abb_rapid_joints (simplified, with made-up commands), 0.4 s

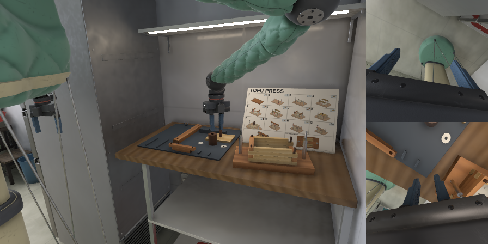R joints 40 75 -73 111 66 -65 4, 563 -499 939, 0 1 -100, 57 -82 -1, 30. L joints 24 61 -70 139 41 -86 74, 366 228 965, 0 0 -100, 0 -100 0, 110. Torso joints 946. Base. Camera -425 -631 1265, 92 27 -28, 26 -96 -5
T_ROB_R: MoveAbsJ [39.9,75.4,-72.9,111.2,66.3,-65.0,4.2], v10, fine, tool0;
T_ROB_R: g_MoveTo 30.3;
T_ROB_L: MoveAbsJ [24.3,61.3,-70.1,139.4,41.1,-86.1,74.1], v10, fine, tool0;
T_ROB_L: g_MoveTo 110.0;
Set_torso [945.6];
Set_base [0.0,0.0,0.0];

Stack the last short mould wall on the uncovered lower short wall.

T_ROB_R: MoveAbsJ [39.9,69.1,-74.6,111.7,61.0,-67.0,-5.9], v200, fine, tool0;
T_ROB_L: MoveAbsJ [24.3,61.3,-70.2,139.4,41.1,-86.2,74.2], v10, fine, tool0;
